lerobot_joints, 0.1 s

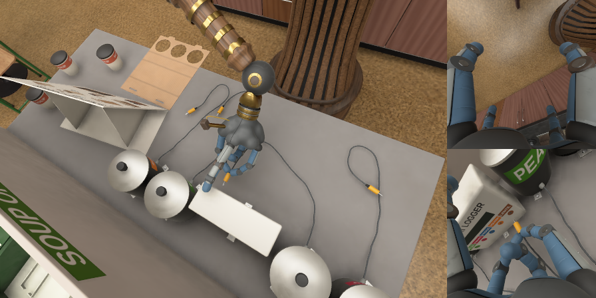R joints 27 79 -117 84 29 -59 -81, 893 -140 78, 69 -13 -71, -70 13 -70, 95, tips 0 -141 158, 10 0 176, 0 -26 113, -9 0 176. L joints 3 103 82 117 -105 -92 -31, 338 681 422, 0 0 -100, 0 -100 0, 195, tips 0 110 179, 110 0 179, 0 -110 179, -110 0 179. Torso joints 422. Base. Camera 1053 27 762, -29 -28 -91, -34 92 -18
{"right_j1.pos": 27.1, "right_j2.pos": 79.3, "right_j3.pos": -116.9, "right_j4.pos": 84.3, "right_j5.pos": 28.8, "right_j6.pos": -58.9, "right_j7.pos": -80.6, "right_grip.pos": 49, "right_thumb_x.pos": 0.0, "right_thumb_y.pos": -140.9, "right_thumb_z.pos": 158.2, "right_index_x.pos": 10.0, "right_index_y.pos": 0.1, "right_index_z.pos": 175.6, "right_middle_x.pos": 0.0, "right_middle_y.pos": -25.9, "right_middle_z.pos": 113.3, "right_ring_x.pos": -9.2, "right_ring_y.pos": 0.1, "right_ring_z.pos": 175.6, "left_j1.pos": 3.3, "left_j2.pos": 102.8, "left_j3.pos": 81.6, "left_j4.pos": 117.0, "left_j5.pos": -105.1, "left_j6.pos": -91.6, "left_j7.pos": -31.5, "left_grip.pos": 100, "left_thumb_x.pos": 0.0, "left_thumb_y.pos": 109.8, "left_thumb_z.pos": 178.8, "left_index_x.pos": 109.8, "left_index_y.pos": 0.0, "left_index_z.pos": 178.8, "left_middle_x.pos": 0.0, "left_middle_y.pos": -109.9, "left_middle_z.pos": 178.8, "left_ring_x.pos": -109.8, "left_ring_y.pos": 0.0, "left_ring_z.pos": 178.8, "t1.pos": 422.2, "forward.pos": 0.0, "left.pos": 0.0, "turn_left.pos": 0.0}

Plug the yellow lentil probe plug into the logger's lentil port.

{"right_j1.pos": 26.7, "right_j2.pos": 78.7, "right_j3.pos": -116.9, "right_j4.pos": 82.8, "right_j5.pos": 28.6, "right_j6.pos": -58.0, "right_j7.pos": -80.8, "right_grip.pos": 49, "right_thumb_x.pos": 0.0, "right_thumb_y.pos": -141.0, "right_thumb_z.pos": 158.1, "right_index_x.pos": -5.8, "right_index_y.pos": 0.1, "right_index_z.pos": 164.8, "right_middle_x.pos": 0.0, "right_middle_y.pos": -25.7, "right_middle_z.pos": 113.3, "right_ring_x.pos": 6.7, "right_ring_y.pos": 0.1, "right_ring_z.pos": 164.7, "left_j1.pos": 3.3, "left_j2.pos": 102.8, "left_j3.pos": 81.6, "left_j4.pos": 117.0, "left_j5.pos": -105.1, "left_j6.pos": -91.6, "left_j7.pos": -31.5, "left_grip.pos": 100, "left_thumb_x.pos": 0.0, "left_thumb_y.pos": 109.8, "left_thumb_z.pos": 178.8, "left_index_x.pos": 109.9, "left_index_y.pos": 0.0, "left_index_z.pos": 178.8, "left_middle_x.pos": 0.0, "left_middle_y.pos": -109.9, "left_middle_z.pos": 178.8, "left_ring_x.pos": -109.9, "left_ring_y.pos": 0.0, "left_ring_z.pos": 178.8, "t1.pos": 422.2, "forward.pos": 0.0, "left.pos": 0.0, "turn_left.pos": 0.0}
